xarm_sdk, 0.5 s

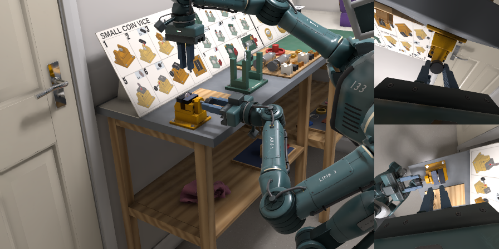R 557 -172 187, 0 1 -100, 85 -52 -1, 16. L 492 -132 78, 85 -52 0, 52 85 -11, 30. Base. Camera 404 1112 621, 11 -89 -44, -99 -10 -6
right.set_servo_cartesian([556.9, -171.6, 187.1, -179.6, -0.1, 58.4])
right.set_gripper_position(123)
left.set_servo_cartesian([492.3, -132.2, 77.6, -88.7, 83.7, -120.1])
left.set_gripper_position(236)
base.move(0.0, 0.0, 0.0)

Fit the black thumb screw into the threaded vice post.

right.set_servo_cartesian([557.0, -172.0, 187.0, -179.5, -0.1, 58.4])
left.set_servo_cartesian([494.0, -134.0, 78.6, 89.6, 32.9, 57.9])
left.set_gripper_position(154)
